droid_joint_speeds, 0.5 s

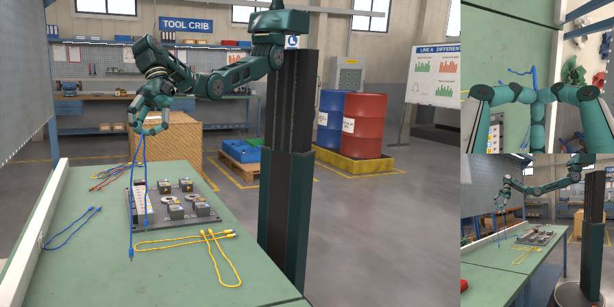R joints 1 66 55 37 -113 59, 733 57 1239, 53 5 -85, 53 -80 29, 2, tips 0 -10 137, 7 4 138, -8 5 137. Torso joints 820. Base. Camera 1268 820 1414, -74 -63 -24, -65 76 2

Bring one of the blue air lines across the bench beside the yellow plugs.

[-0.01, -0.15, 0.11, 0.02, 0.05, -0.01, 1.00, 0.000, 0.000, 0.000, 0.000, 0.000, 0.000, 0.000, 0.000, 0.000, 0.000, 0.000, 0.000, 0.000]
